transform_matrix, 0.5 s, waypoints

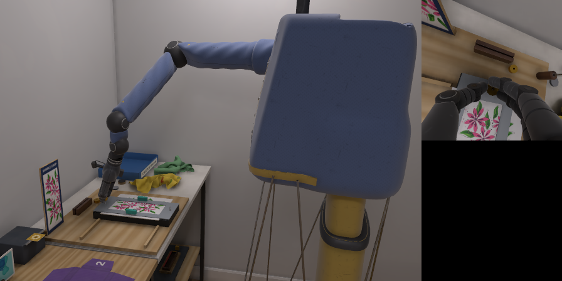R 839 -91 96, 38 -9 -92, 30 -93 21, 8, tips 0 -20 177, 15 2 174, -15 21 178. Base. Camera -33 1207 778, 28 -92 -27, -95 -30 2
matrix: 0.874 0.299 0.383 0.839 0.357 -0.930 -0.089 -0.091 0.329 0.214 -0.920 0.096; gripper: 0.008; thumb: 0.000 -0.020 0.177; index: 0.015 0.002 0.174; middle: -0.015 0.021 0.178
base: 0.000 0.000 0.000

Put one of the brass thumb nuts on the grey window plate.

matrix: 0.874 0.299 0.383 0.839 0.357 -0.930 -0.088 -0.091 0.330 0.213 -0.920 0.084; gripper: 0.000; thumb: 0.000 -0.011 0.174; index: 0.015 0.002 0.175; middle: -0.015 0.006 0.173
